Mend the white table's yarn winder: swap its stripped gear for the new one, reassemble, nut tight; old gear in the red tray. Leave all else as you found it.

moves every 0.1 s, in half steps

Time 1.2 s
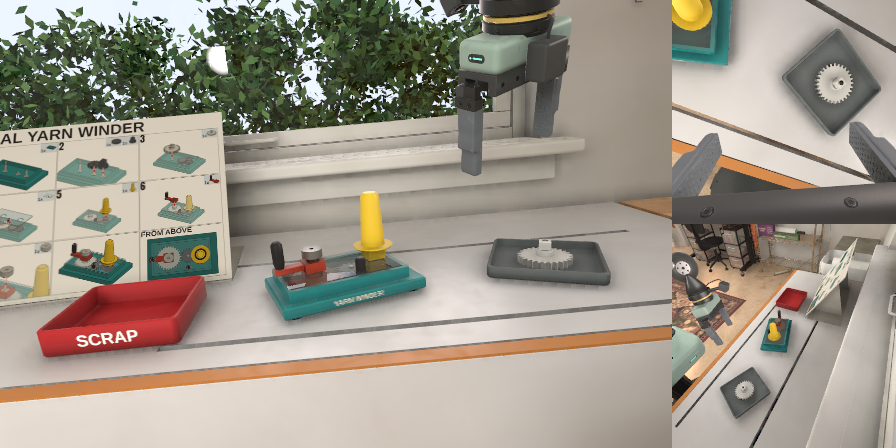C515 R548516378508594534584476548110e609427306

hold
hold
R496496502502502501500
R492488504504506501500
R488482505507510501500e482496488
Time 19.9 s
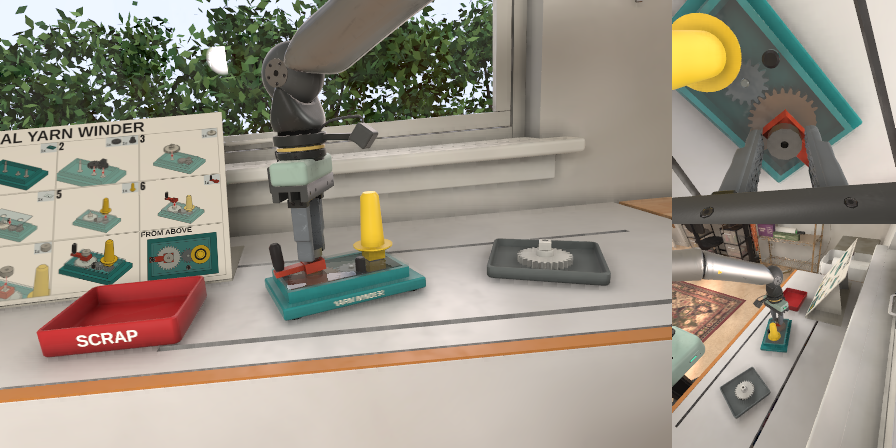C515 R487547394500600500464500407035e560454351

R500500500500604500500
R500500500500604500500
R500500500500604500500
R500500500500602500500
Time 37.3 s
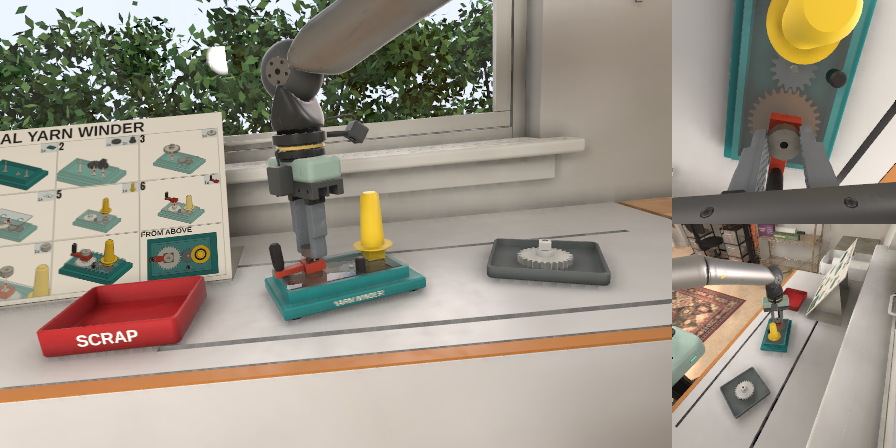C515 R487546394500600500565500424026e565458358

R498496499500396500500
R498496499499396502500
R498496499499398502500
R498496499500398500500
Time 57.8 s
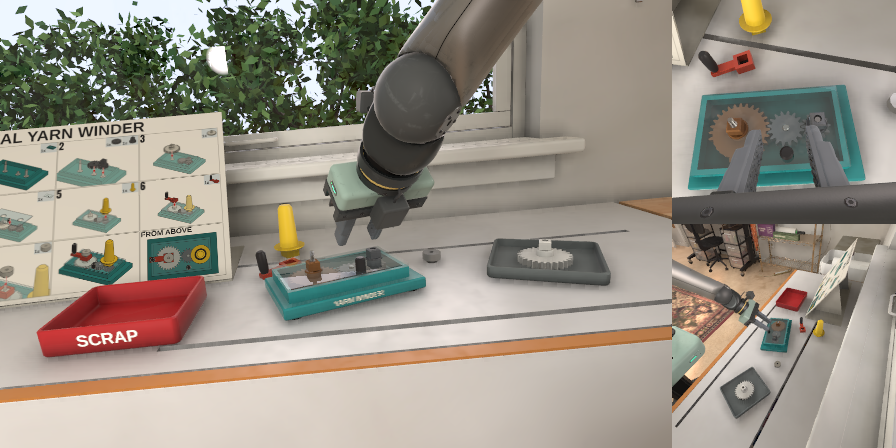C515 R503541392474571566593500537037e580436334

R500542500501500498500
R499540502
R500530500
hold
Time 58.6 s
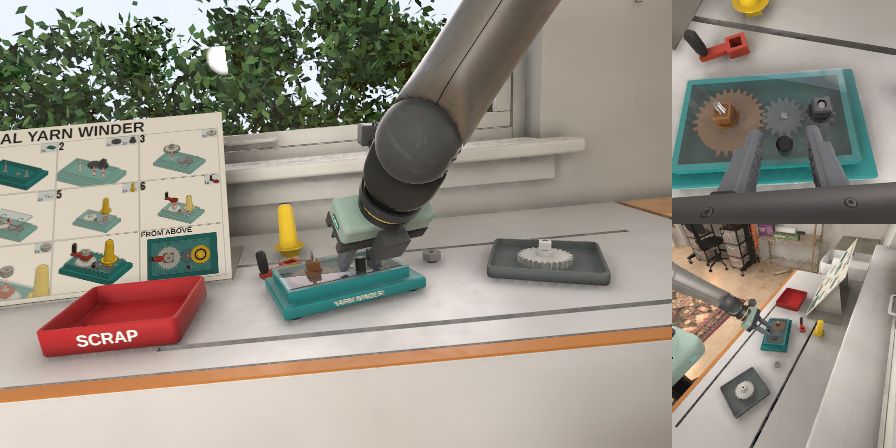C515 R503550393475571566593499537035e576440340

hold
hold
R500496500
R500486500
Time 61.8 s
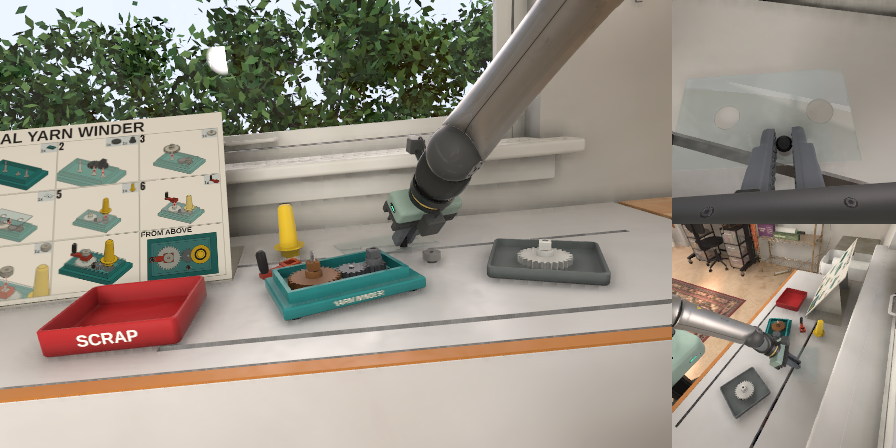C515 R524558441475570566594500535013e590454361

hold
hold
hold
R498496499
R497482495
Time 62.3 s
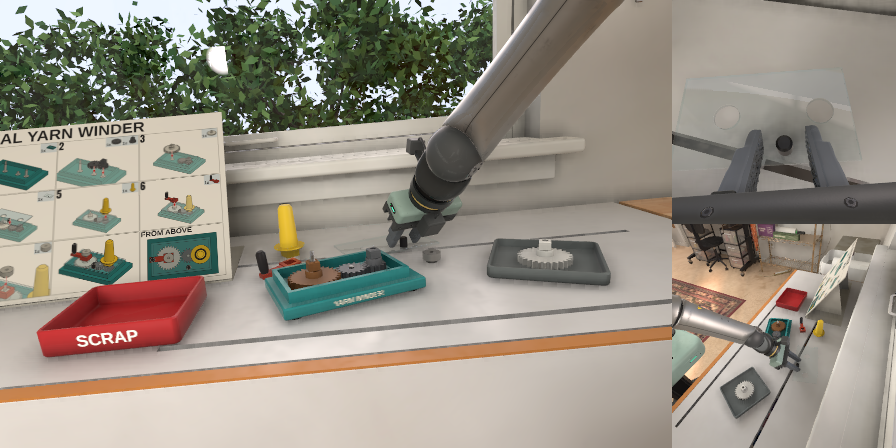C515 R524558441475571566594500535036e589454361

R489464486
R471454466
R455452445e482466459
R446460433
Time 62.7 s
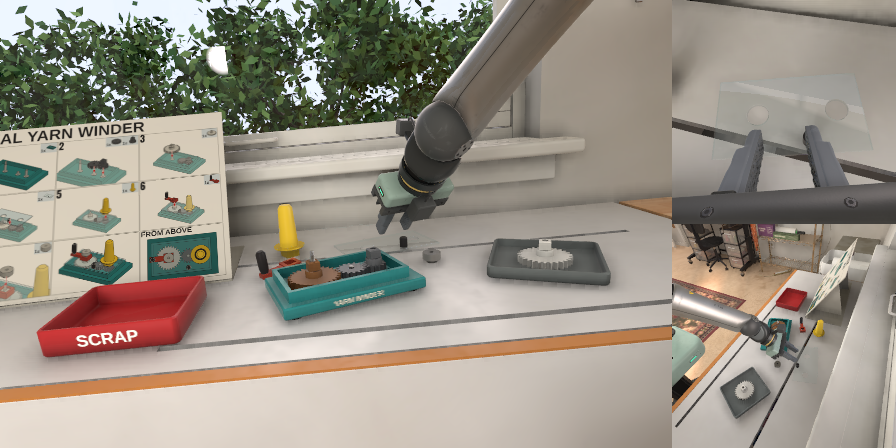C515 R518549433475570566594500535036e586447354

R442468429
R437476425500500500500
R436480424
R436484424
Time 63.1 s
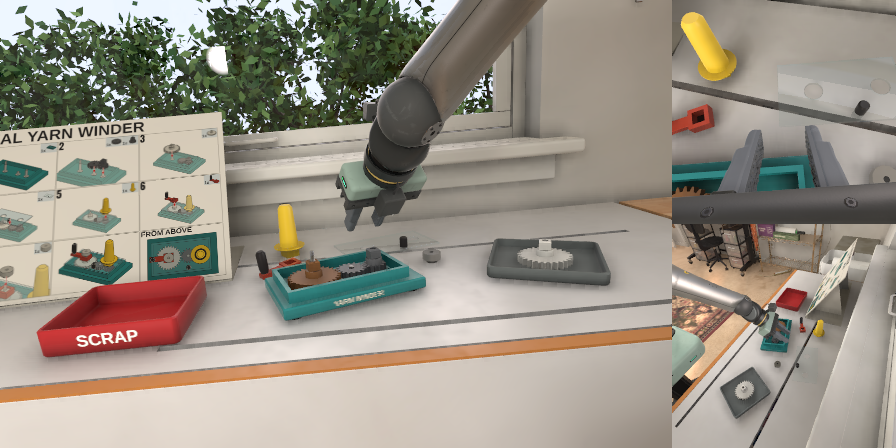C515 R506544419475570567594500535036e580443346

R437484425502500501500
R439486427
R443490430
R456498446
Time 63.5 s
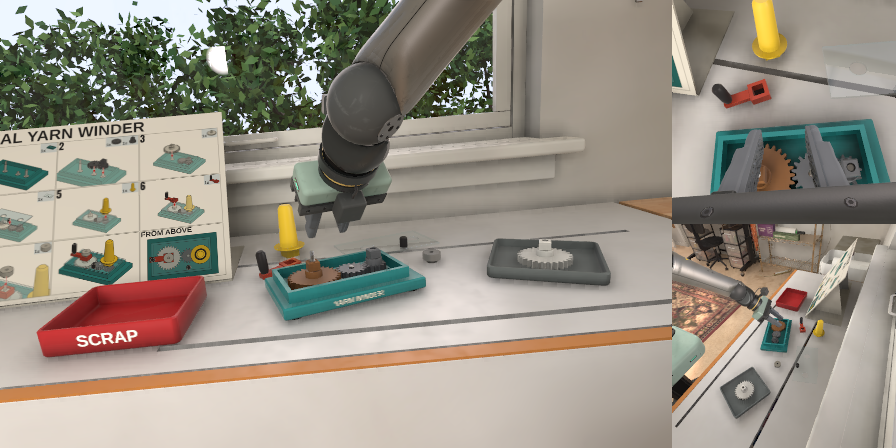C515 R491540401475570567594500535036e573442341

R471502466
R486502486
hold
hold
hold
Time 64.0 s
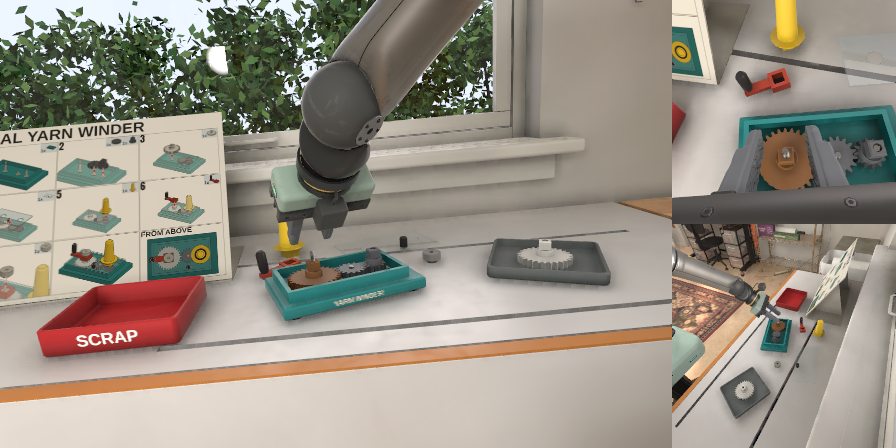C515 R487540396475570567594500535036e570442341

R500522500
R498542499
R498544499501502498500e484524526
R501534498
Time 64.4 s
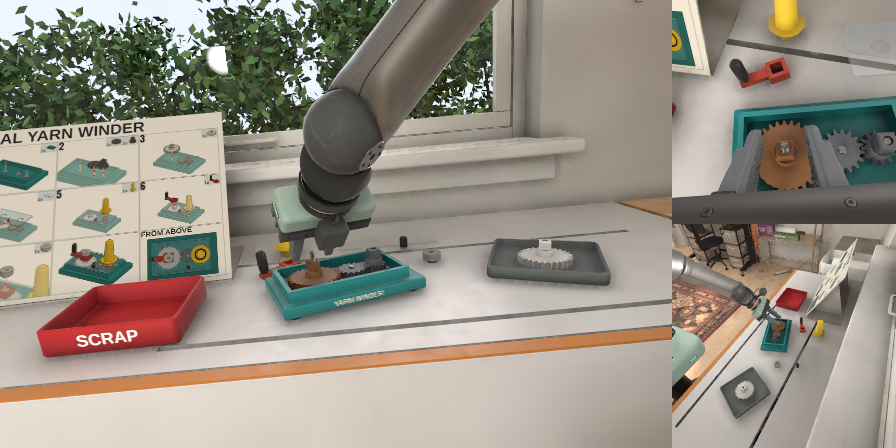C515 R487547396475570567594500535036e568446345

R500520500
hold
hold
R500500500500500500464
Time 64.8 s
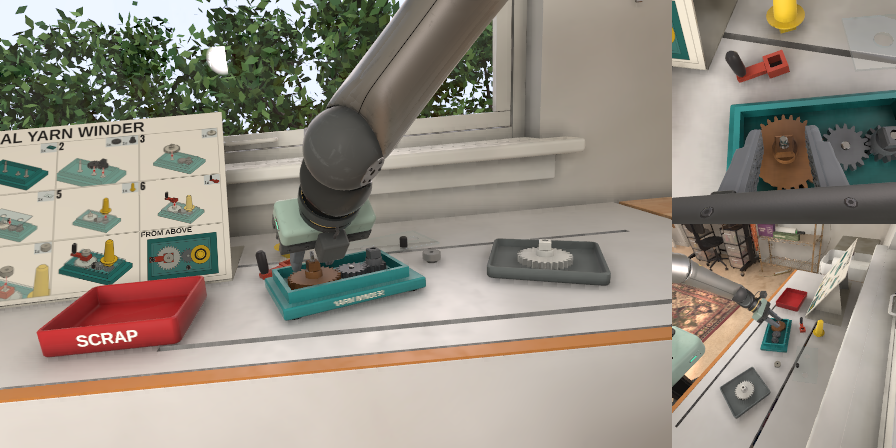C515 R487550396476569568594500534036e567447346

hold
hold
hold
R500496500
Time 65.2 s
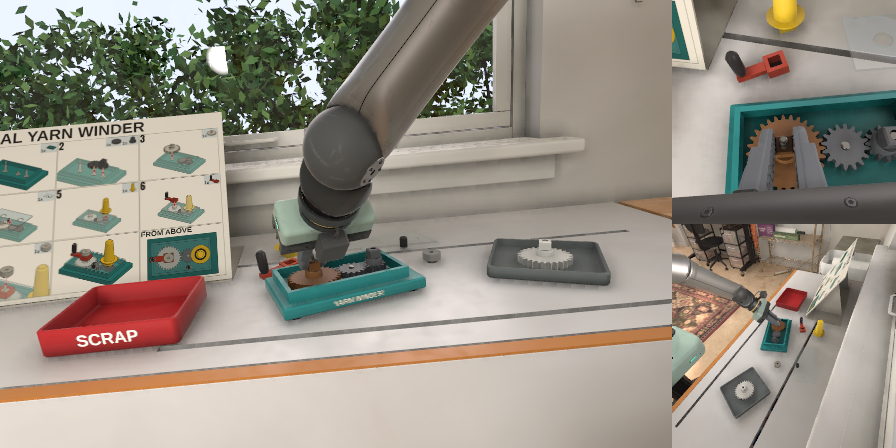C515 R487550396476569568594500534015e567447346

R500484500
R500468500
R500458500
R500456500
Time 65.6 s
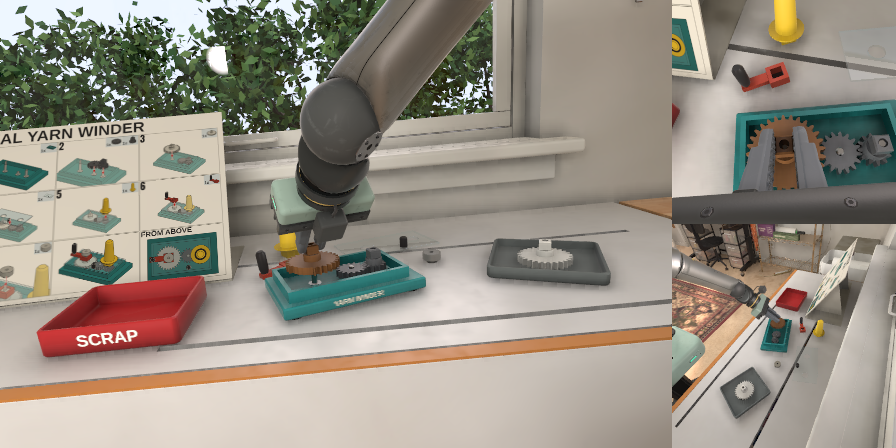C515 R487542396476569568594500534015e569444343

R500460500
R500466500
R500480500
hold
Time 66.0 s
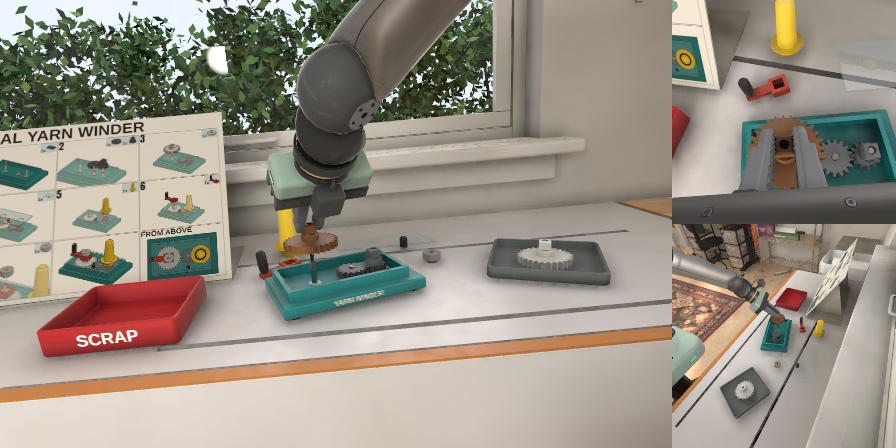C515 R487537396476570568594500534015e571441339

hold
R484494497502498501500
R464488494502496501500
R439492489500494500500
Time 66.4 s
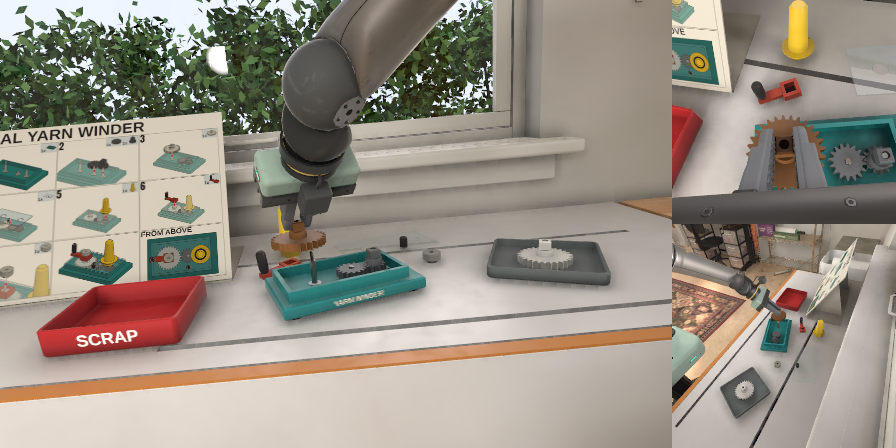C515 R481535395474569568593500536015e570442340

R420500487500492500500
R409506485500490500500
R406508482499488502500
R405510484500490503500e447546524
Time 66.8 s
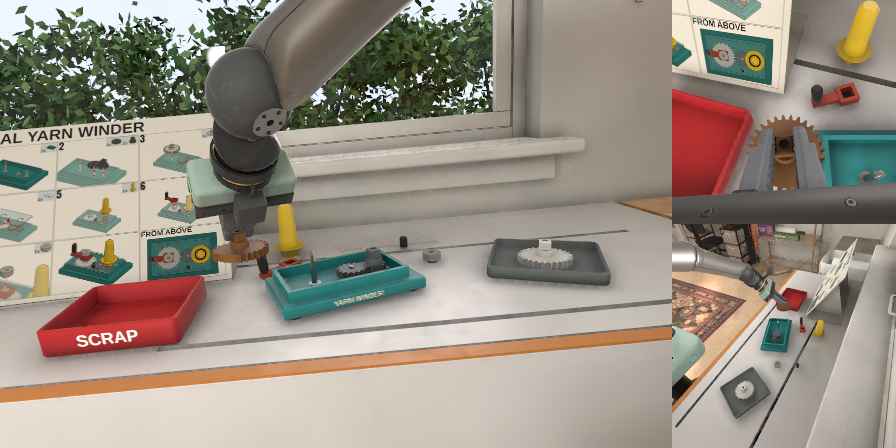C515 R461536391469569565590500543015e559449344

R405510484502490501500
R405512484500490500500
R404512481502488501500
R410516483502490501500
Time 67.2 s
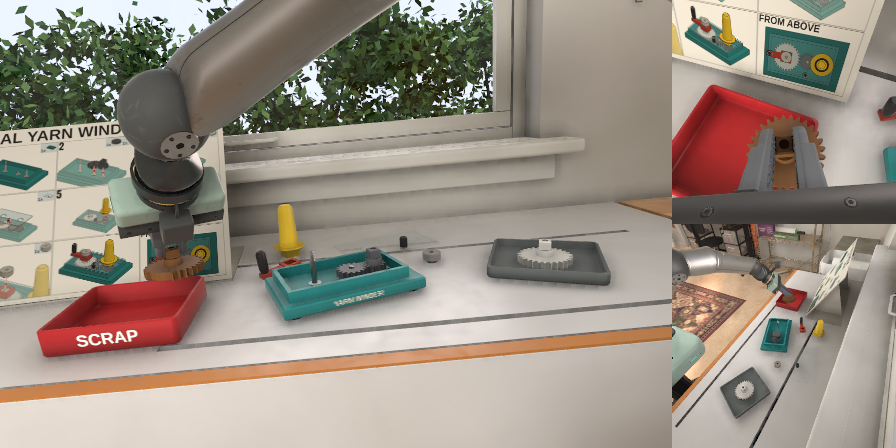C515 R440539388464569563587500550015e546461347

R419516485500490503500
R439516489
R459512493500496500500
R480506496
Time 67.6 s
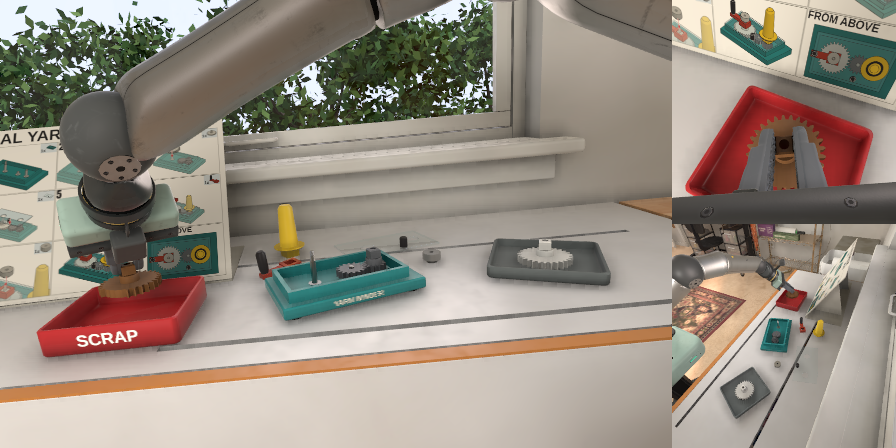C515 R428543385461569561584500554015e536470346

hold
hold
hold
R500516500e501508508
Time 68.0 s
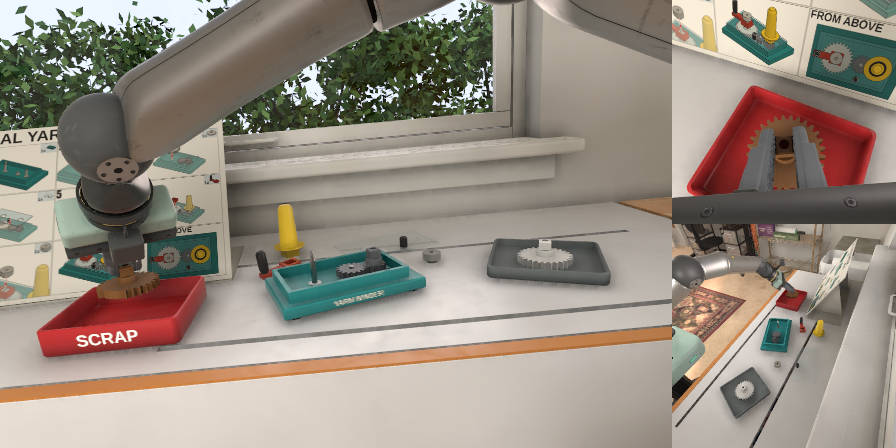C515 R428543385461569561584500554015e535471346

R500532500
R500540500
R501540498
R500532500
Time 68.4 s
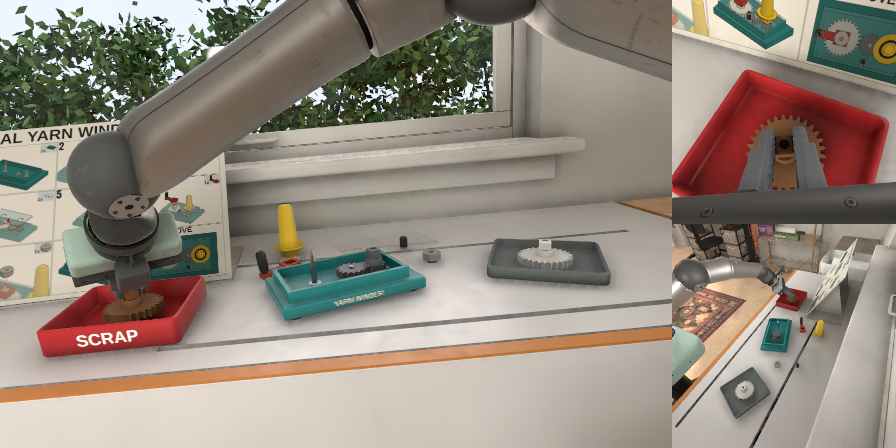C515 R428551385461569561584500554015e534474347

R500520500
R500510500
hold
hold
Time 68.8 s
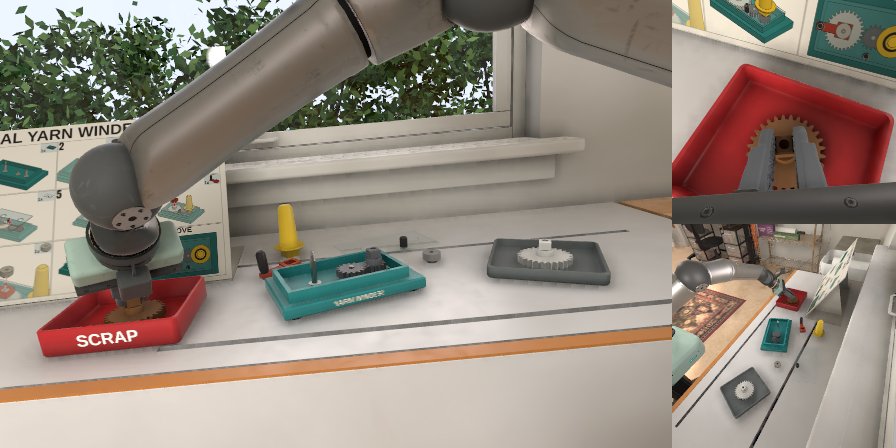C515 R428553385461569561584500554015e533475347

R500502500500498500521
hold
R500500500
hold
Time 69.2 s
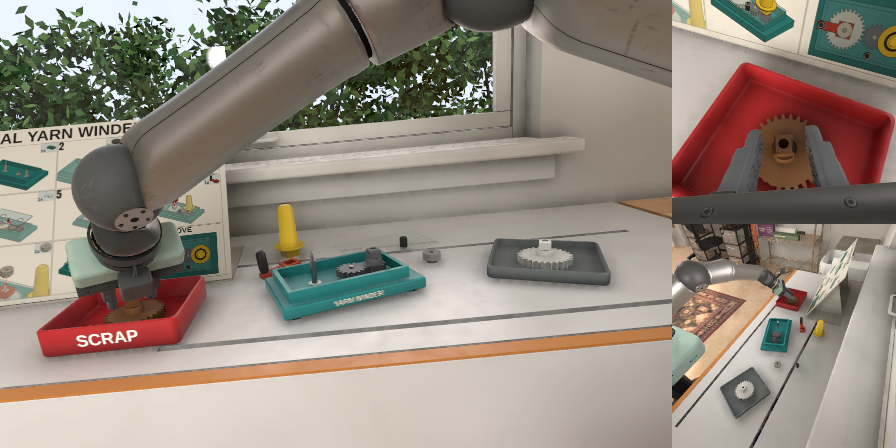C515 R428553385461569561584500554036e533475348

R504488501500502500500
R512470502
R530456504500506500500
R561450511497512500500
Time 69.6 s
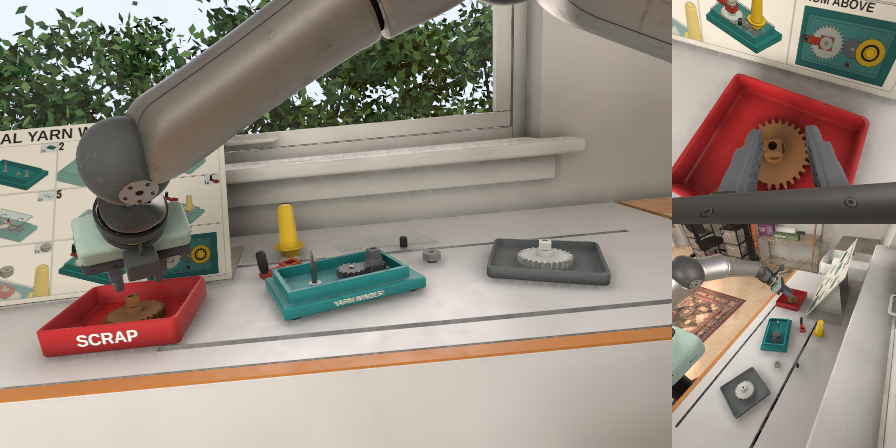C515 R433546386463569562586500551036e536471347

R585456516497516500500e557442503
R597468517498520499500e561446501
R601480518498522499506e558448496
R606486519498522499500e556448492
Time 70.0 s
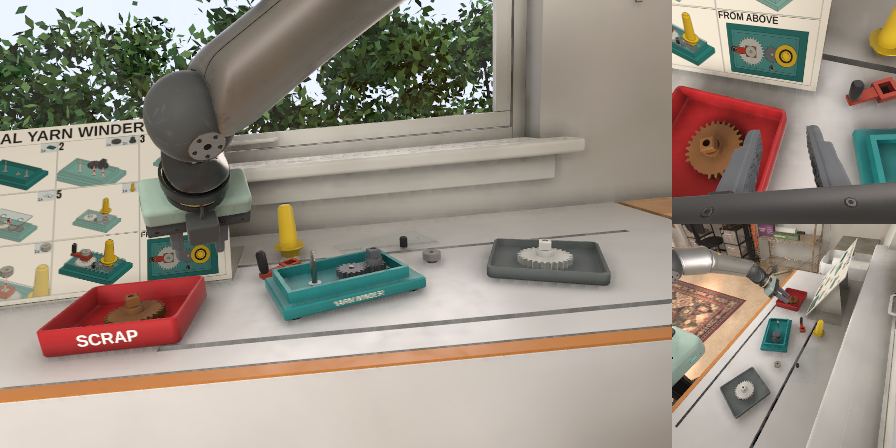C515 R454540390472570566592501538042e549458347

R608492519498522499500e556452489
R607498518498522499500e554458487
R607500518497522500500
R607500518497522500500
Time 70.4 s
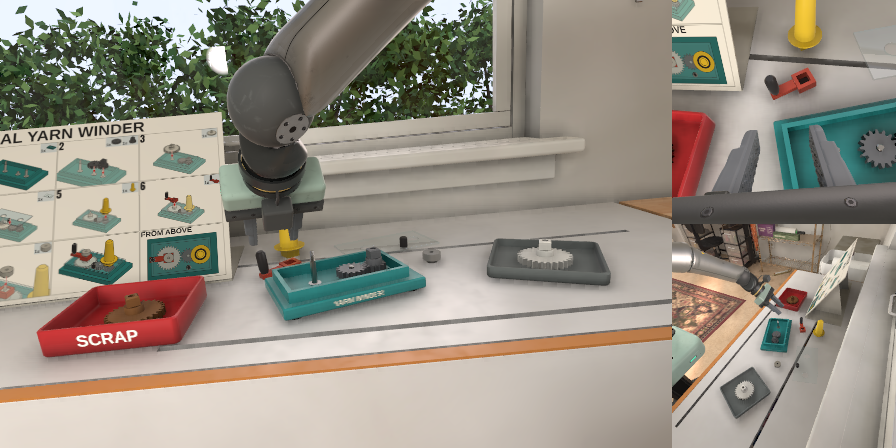C515 R478539394483571568597502523042e561448344

R607500518498522499500
R607502518497522497500
R607502518497522497500
R605502516498522499500
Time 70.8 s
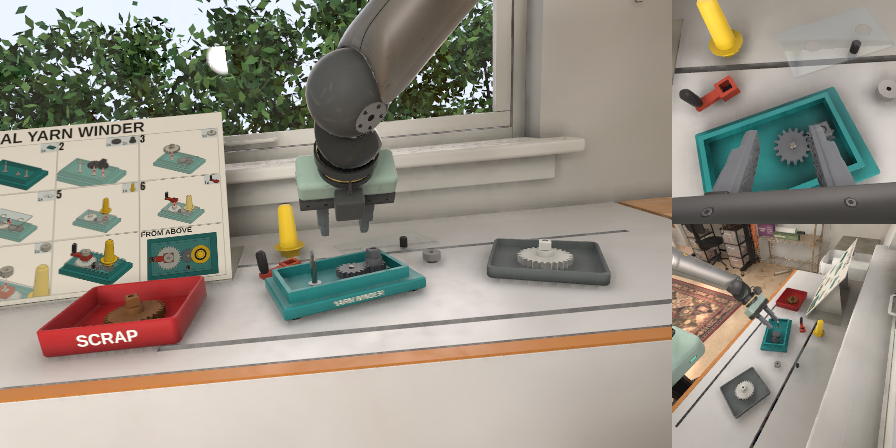C515 R502539398495572569600501506042e572440338

R605500516498520499500
R605500516498520499500e543478476
R607502515498522499500e542480477
R605502516497522500500
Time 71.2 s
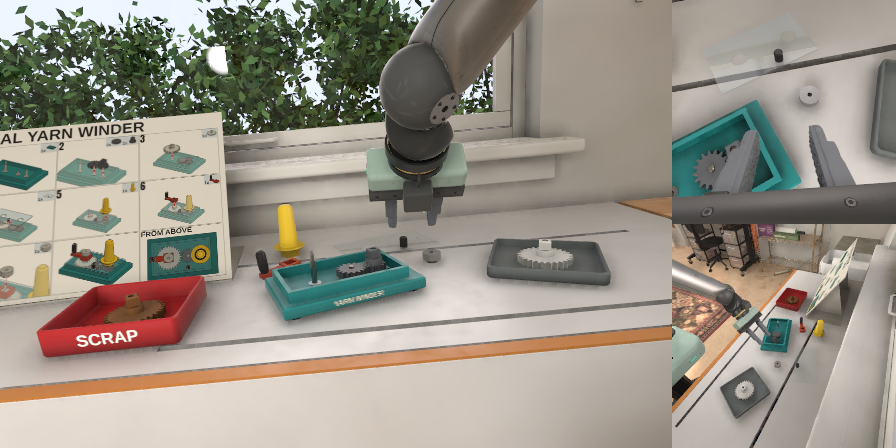C515 R526539401506573568600501490042e581435333

R605502516497522500500
R607504515498522499500
R607504515498520499500
R604506515498520499500
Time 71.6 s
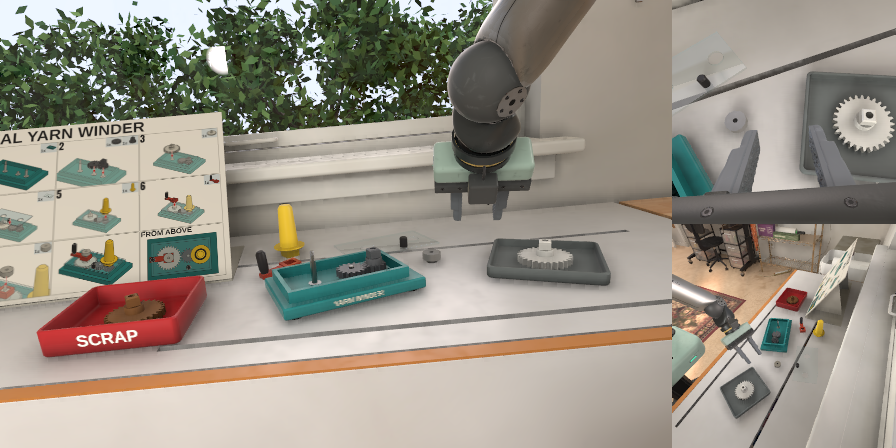C515 R550540405517574566597501475042e587432327

R604510515498522499500
R599514514498520499500
R582516510500516500500
R553522507500512500500
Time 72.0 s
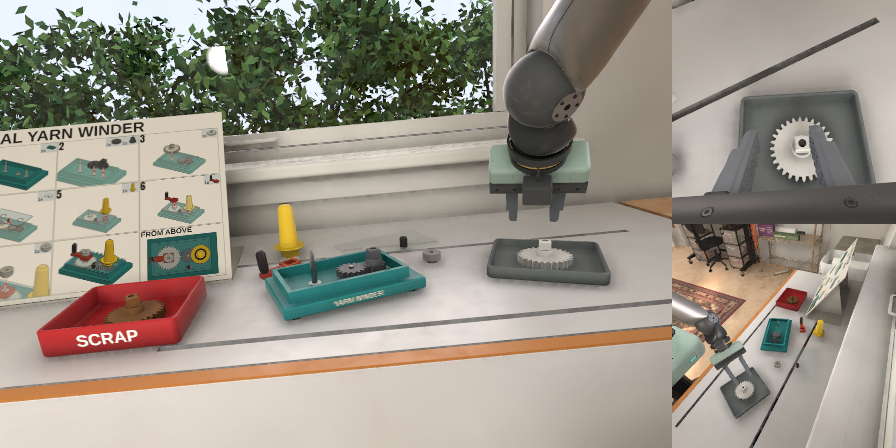C515 R569543407525574562592501462042e591431325

R529518506
R512508502
hold
hold
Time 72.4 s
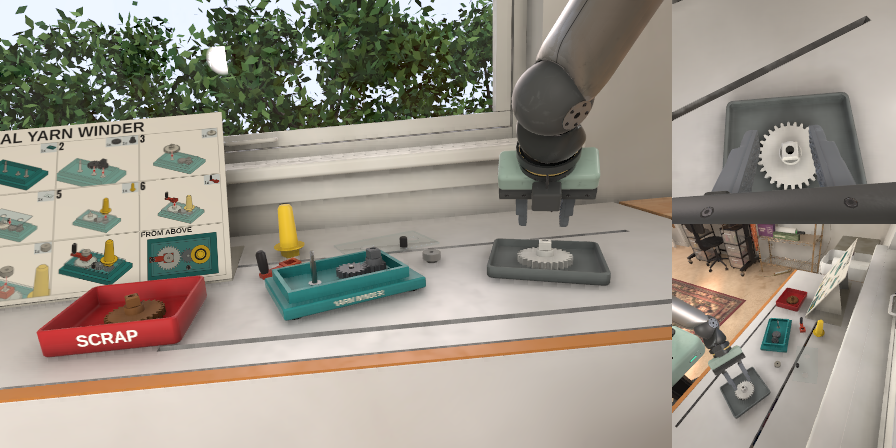C515 R571545408526574562592500460042e592432327

R503518500498502499500
R506536499
R506538499
R501528498
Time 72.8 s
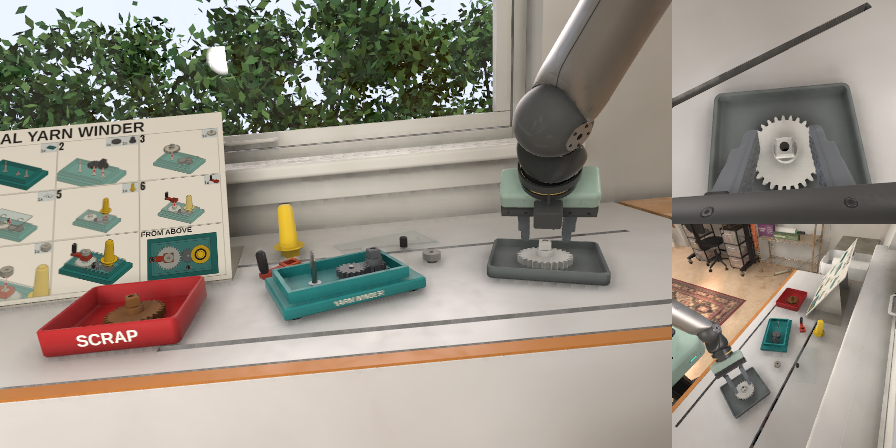C515 R573552408527574561591500459042e591434332

R500516500
hold
hold
R500500500500500500460
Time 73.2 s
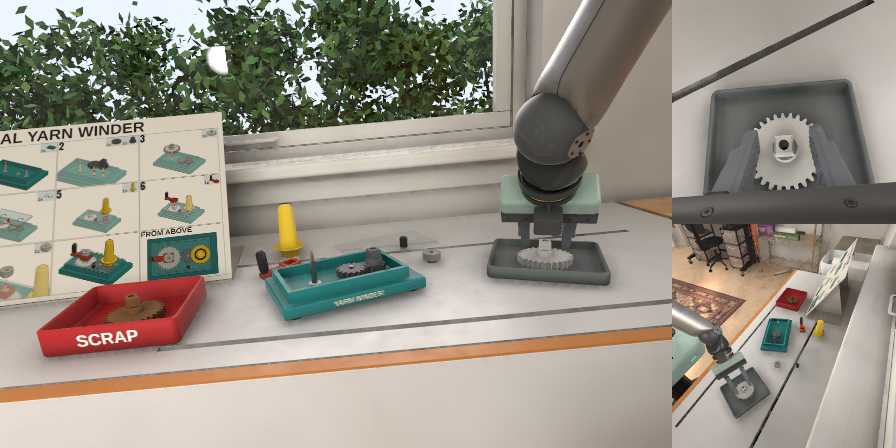C515 R573553408527574561591500459042e591435334

R500500500500500500460
R498500499500500500467
hold
R500498500
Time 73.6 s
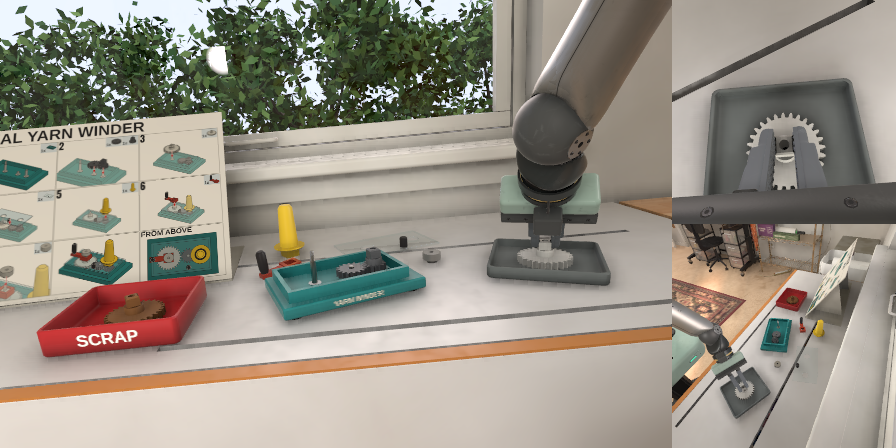C515 R572553407527574561591500459015e591435334

R500488500
R500478500
R500474500
R499478502
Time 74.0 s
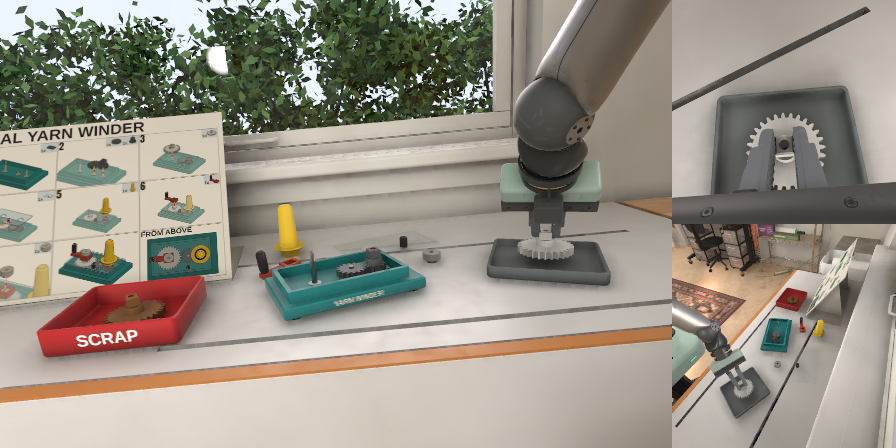C515 R572549407527574561591500459015e591433330

R499486502
hold
hold
hold
R481496498500496500500
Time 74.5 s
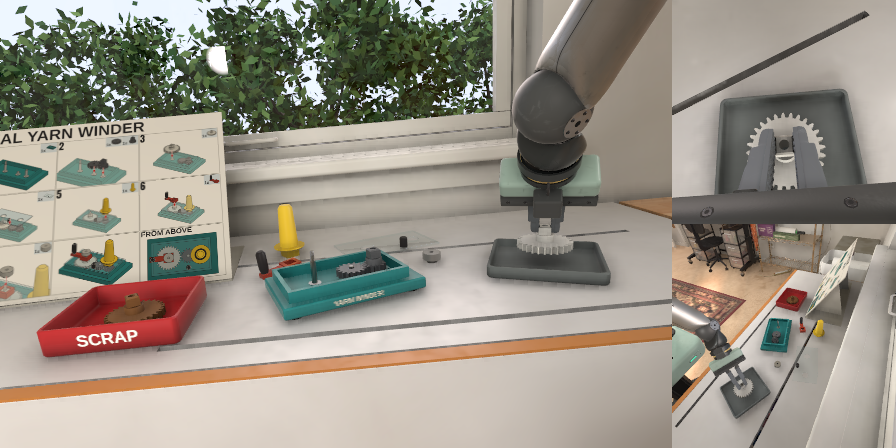C515 R572548408527574561591500459015e592432329

R458492494500490500500
R432486491500482500500
R415482490500476500500
R405482487500474500500
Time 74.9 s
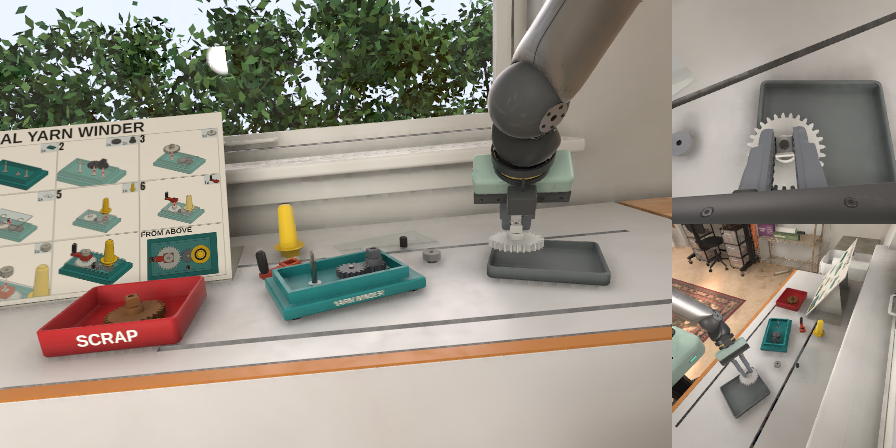C515 R558545406520574564596499471015e589432328

R402480487499474502500
R399480487499474502500e489504507
R399480487502474501500
R402482487500474500500
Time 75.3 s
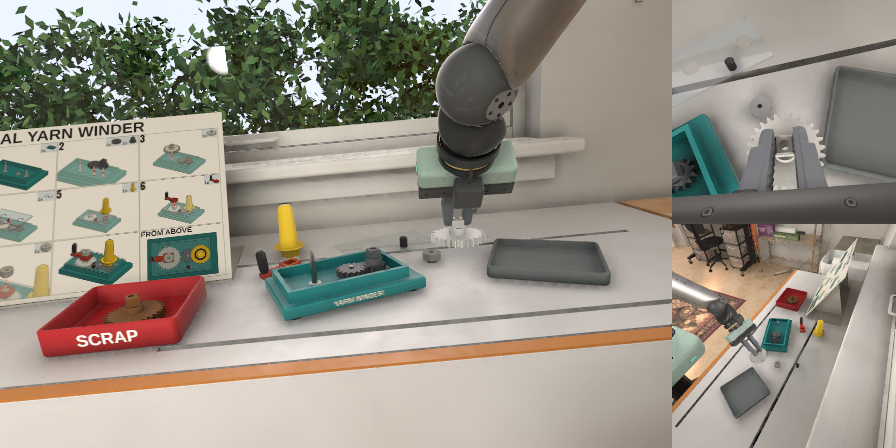C515 R536540403506574566600500491015e586433328

R399482485500474500500
R398482486502474501500
R399484487499474502500
R401484486499474502500
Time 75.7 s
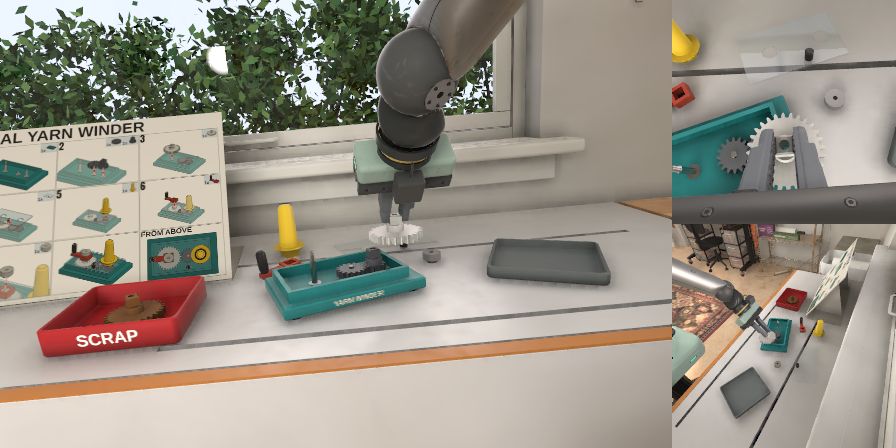C515 R514537400493575566599500511015e581435332

R401488486502474501500
R403492485502474501500
R411498486500476500500
R434506490500482500500
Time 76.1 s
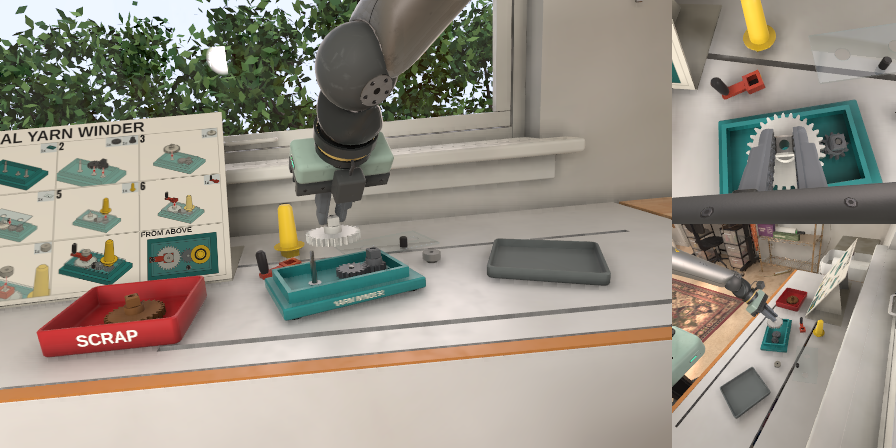C515 R492535397480575564596500530015e575439337

R461512494500488500500
R484508497
R496502499
hold
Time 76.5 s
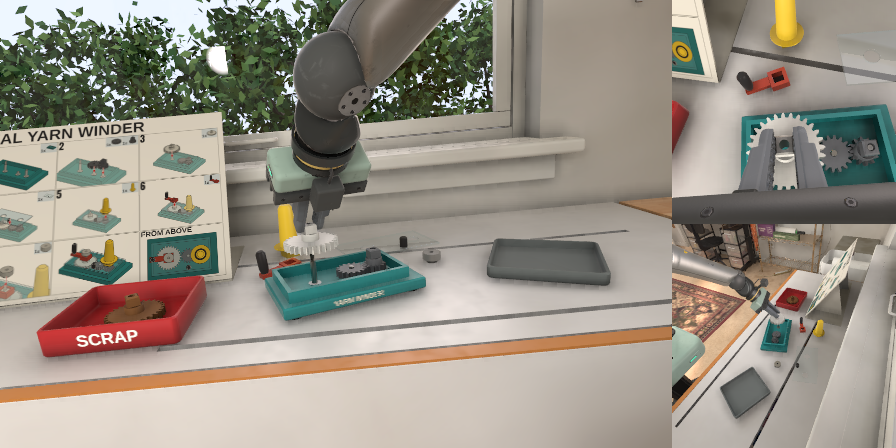C515 R487537396477575562594500535015e572441340

hold
R499502502502500501500
R499504502
R500508500
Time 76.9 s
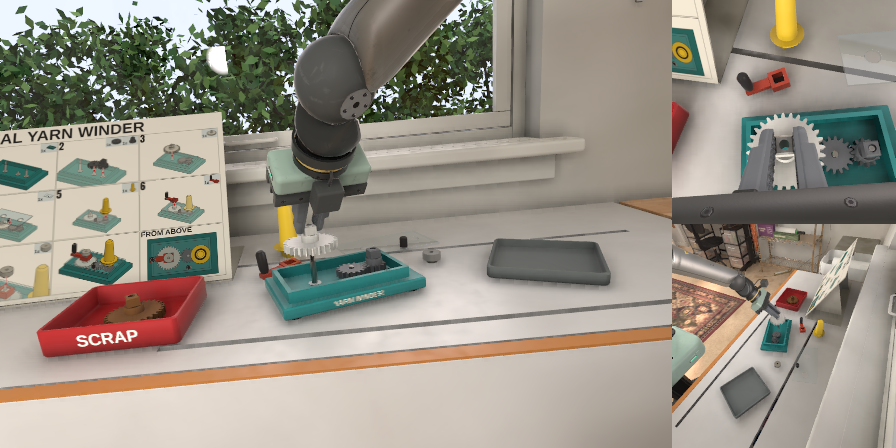C515 R487537396477574563594500535015e572441340

R500510500
R500510500
R500510500
R500510500
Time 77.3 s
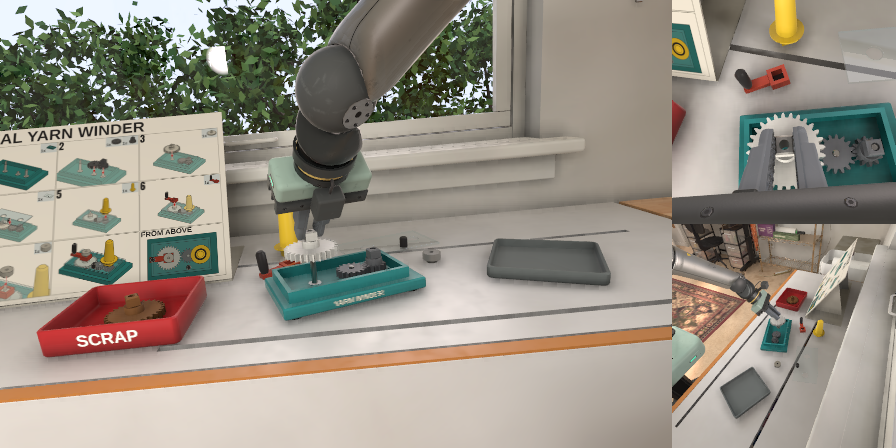C515 R487539396477574563594500535015e571442341

R500512500e501506511
R500510500
R500510500
R498510499
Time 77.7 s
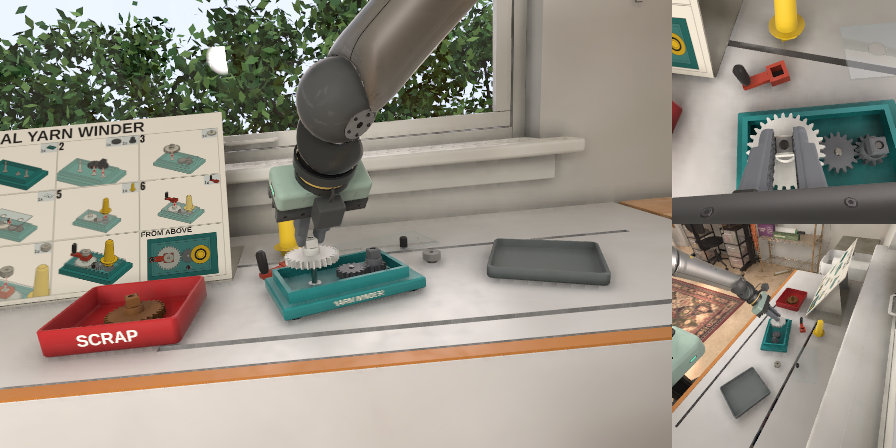C515 R487542396477574563594500535015e571443343

R500510500
R500512500
R500512500
R500510500
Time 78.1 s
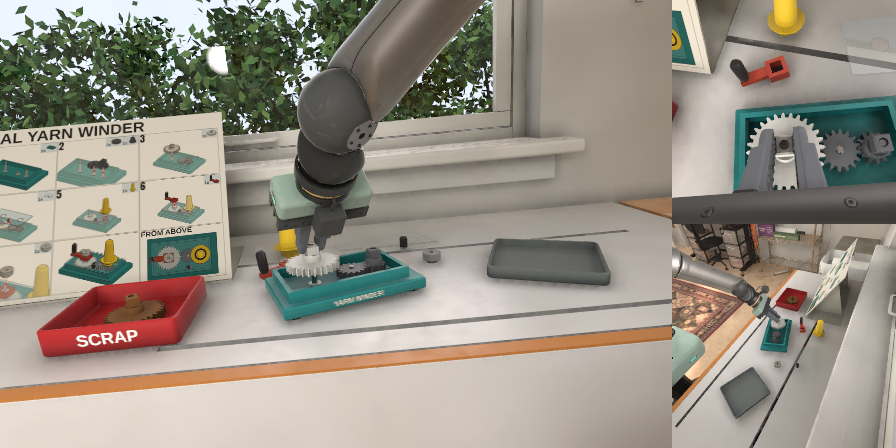C515 R487544396477574563594500535015e570444344

R499510502
R500510500
R500510500
R499510502
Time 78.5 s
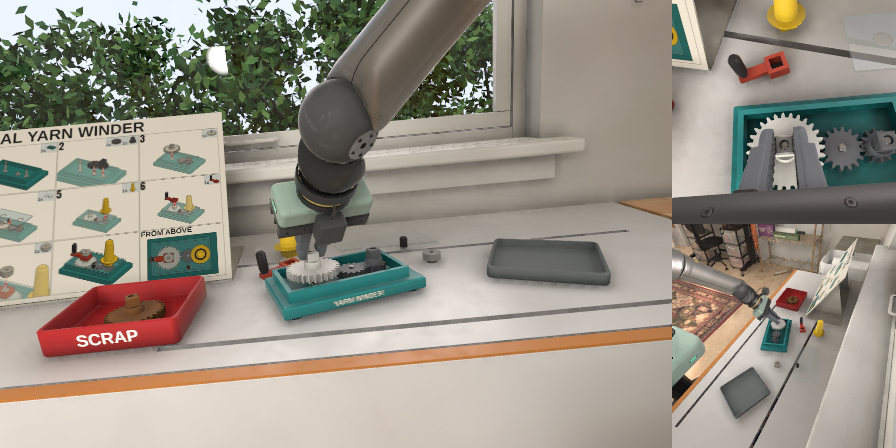C515 R487547396477574563594500535015e569445345

R499510502
R499510502
R499510502
R499510502
